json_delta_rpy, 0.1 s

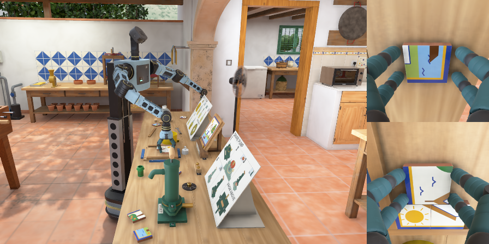R 474 -369 30, 0 0 -100, -91 -42 0, 52, tips 19 -34 131, 19 34 131, -19 34 131, -19 -34 131. L 417 618 16, 0 0 -100, 87 50 0, 65, tips 19 41 131, 19 -41 131, -19 -41 131, -19 41 131. Base. Camera 1147 -1866 706, -34 90 -29, 94 35 1

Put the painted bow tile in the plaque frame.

{"right": {"grip": 0.33}}
